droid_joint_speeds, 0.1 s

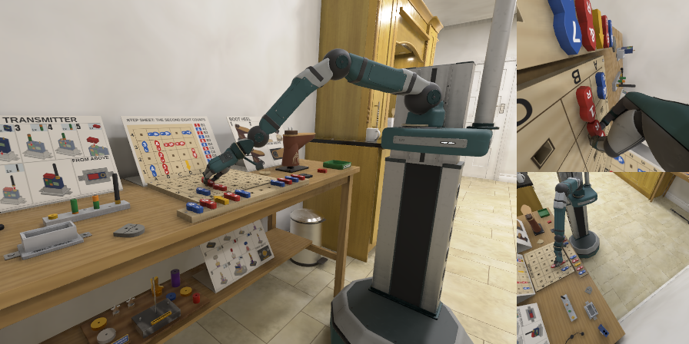R joints 42 66 73 -14 -56, 615 -523 22, 1 -69 -73, 100 0 2, 6, tips 15 32 124, 16 60 125, 7 45 63. Torso joints 672. Base. Camera 1166 223 250, -72 -66 -21, -68 74 1

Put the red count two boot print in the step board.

[0.02, 0.05, -0.05, 0.00, -0.01, 1.00, 0.000, 0.000, 0.000, 0.000, 0.000, 0.000, 0.000, 0.000, 0.000, 0.000, 0.000, 0.000, 0.00]
